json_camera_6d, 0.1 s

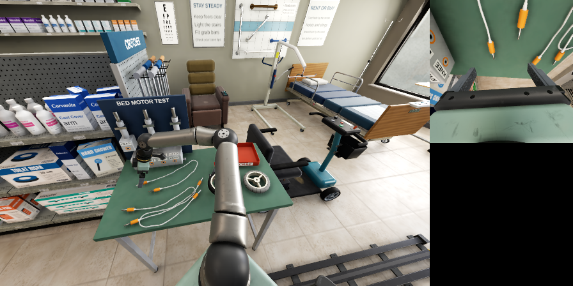R -393 176 760, -37 82 44, 41 57 -71, 110. Base. Camera 705, 0 -78 -62
{"arm": {"position": [-0.393, 0.176, 0.760], "rotation": [0.835, 0.084, 0.544, 0.407, 0.569, -0.714], "gripper": 0.110}, "base": [0.000, 0.000, 0.000]}

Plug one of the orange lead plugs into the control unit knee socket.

{"arm": {"position": [-0.393, 0.178, 0.765], "rotation": [0.835, 0.084, 0.543, 0.407, 0.569, -0.714], "gripper": 0.070}, "base": [0.000, 0.000, 0.000]}
